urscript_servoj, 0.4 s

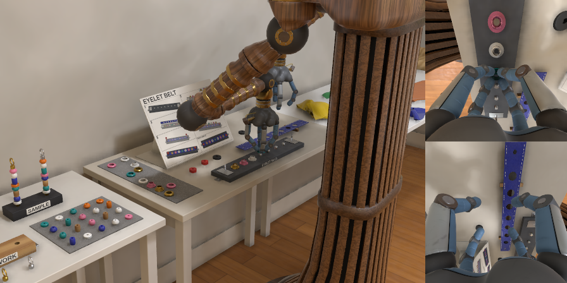R joints 72 103 -129 120 81 -50 -81, 494 -451 139, 0 0 -100, -62 79 0, 96, tips 0 -58 179, 58 0 178, 0 58 178, -58 0 178. L joints 20 47 -104 117 46 -99 -42, 361 -104 59, 0 0 -100, 78 62 0, 16, tips 0 18 178, 19 1 180, 0 -18 179, -19 0 180. Torso joints 480. Base. Camera -725 1727 942, 55 -75 -38, -81 -59 1
servoj([1.2513, 1.7996, -2.2513, 2.1027, 1.4186, -0.8727, -1.4119]) # right
rq_move(129) # right
set_thumb([0.000, -0.058, 0.179]) # right
set_index([0.058, 0.000, 0.178]) # right
set_middle([0.000, 0.058, 0.178]) # right
set_ring([-0.058, 0.000, 0.178]) # right
servoj([0.3407, 0.8195, -1.8081, 2.0454, 0.8009, -1.7299, -0.7346]) # left
rq_move(234) # left
set_thumb([0.000, 0.018, 0.178]) # left
set_index([0.019, 0.001, 0.180]) # left
set_middle([0.000, -0.018, 0.179]) # left
set_ring([-0.019, 0.000, 0.180]) # left
set_torso([0.480])
set_base([0.000, 0.000, 0.0000])

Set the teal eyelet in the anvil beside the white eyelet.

rq_move(130) # right
set_thumb([0.000, -0.057, 0.179]) # right
servoj([0.3494, 0.8179, -1.8167, 2.0426, 0.7953, -1.7197, -0.7403]) # left
rq_move(254) # left
set_thumb([0.000, 0.013, 0.176]) # left
set_index([0.009, 0.000, 0.175]) # left
set_middle([0.000, -0.009, 0.175]) # left
set_ring([-0.009, 0.000, 0.175]) # left
set_base([0.000, 0.000, -0.0003])
